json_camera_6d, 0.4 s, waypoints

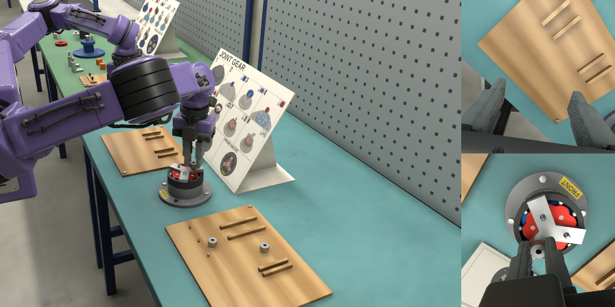R -93 18 1093, -6 87 48, -97 -16 18, 19. L -296 -138 1248, -6 87 48, 92 23 -32, 76. Base. Camera 1490, 6 -87 -48
{"right": {"position": [-0.093, 0.018, 1.093], "rotation": [-0.235, 0.457, -0.858, -0.970, -0.161, 0.179], "gripper": 0.019}, "left": {"position": [-0.296, -0.138, 1.248], "rotation": [0.389, -0.426, 0.817, 0.919, 0.234, -0.316], "gripper": 0.076}, "base": [0.000, 0.000, 0.000]}

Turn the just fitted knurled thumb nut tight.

{"right": {"position": [-0.092, 0.018, 1.094], "rotation": [-0.990, 0.011, -0.138, -0.126, -0.487, 0.864], "gripper": 0.000}, "left": {"position": [-0.295, -0.138, 1.248], "rotation": [0.389, -0.426, 0.817, 0.919, 0.234, -0.316], "gripper": 0.076}, "base": [0.000, 0.000, 0.000]}
